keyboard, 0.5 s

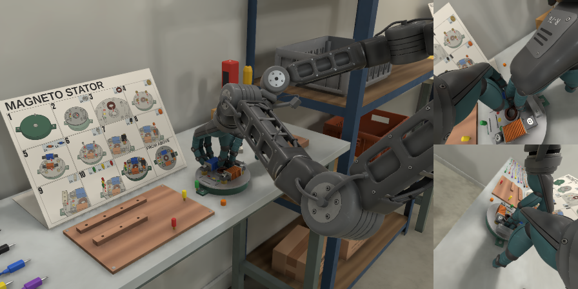R 75 492 995, -3 100 -1, -78 -3 -62, 85, tips 15 -4 125, 24 97 125, 7 95 125, -10 40 66. L -1 479 968, 6 100 6, 73 0 -68, 19, tips 14 -29 124, 21 -63 125, 4 -64 125, -12 -63 121. Base. Camera 529, 0 41 91, 100 -1 0

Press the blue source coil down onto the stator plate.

R> d2 f8 w1 z5 middle -1 2 1 L> r1 w1 x16 thumb 4 -20 -13 index -1 14 -7 middle 1 8 -3 ring 0 3 -1
